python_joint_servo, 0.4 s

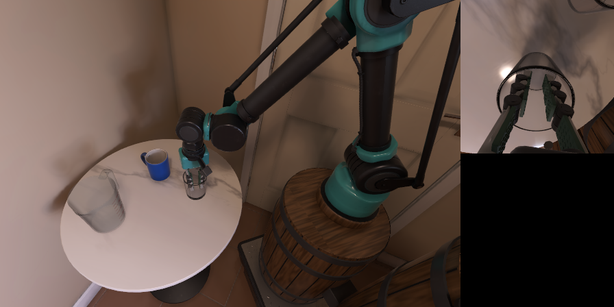R joints -66 25 143 0 90 66, 428 442 769, 0 0 -100, 0 -100 0, 20. Camera -44 533 1391, 65 -29 -70, -35 -94 6
arm.servo_j([-1.147, 0.444, 2.500, -0.001, 1.571, 1.148])
arm.gripper.move(0.020)

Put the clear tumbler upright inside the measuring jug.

arm.servo_j([-1.148, 0.482, 2.539, -0.001, 1.572, 1.150])
arm.gripper.move(0.035)
